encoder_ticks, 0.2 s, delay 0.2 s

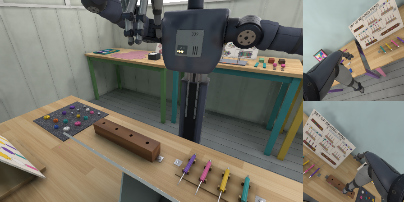R joints 113 15 -79 92 -103 97 -106, 531 14 372, 0 0 -100, 100 0 0, 96, tips 15 -12 123, 23 106 124, 6 106 125, -10 40 66, -21 39 60. L joints -19 78 62 115 87 -98 14, 383 477 313, 0 -1 -100, -100 1 0, 96, tips 15 12 123, 23 -106 124, 6 -106 125, -10 -40 66, -21 -39 60. Torso joints 709. Base. Camera 885 204 407, -79 -41 -46, -45 89 -3
3339,2221,1147,3089,876,3155,845,96,15,-12,123,23,106,124,6,106,125,-10,40,66,-21,39,60,1835,2933,2752,3359,3034,934,2212,96,15,12,123,23,-106,124,6,-106,125,-10,-40,66,-21,-39,60,709,0,0,2048

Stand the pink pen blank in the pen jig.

3338,2222,1146,3091,876,3155,846,96,15,-12,123,23,106,124,6,106,125,-10,40,66,-21,39,60,1901,2905,2661,3329,3046,935,2158,96,15,12,123,23,-106,124,6,-106,125,-10,-40,66,-21,-39,60,711,0,0,2048
